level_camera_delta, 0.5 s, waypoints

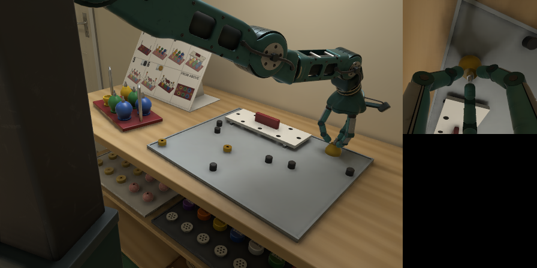R 409 413 774, 0 100 0, -81 0 -58, 24, tips 0 -20 153, 18 10 153, -18 10 153. Base. Camera 468, 2 47 88, 100 -3 0

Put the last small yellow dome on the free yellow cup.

R501500500500499500486t500507500i493496500m506496500 B500500500
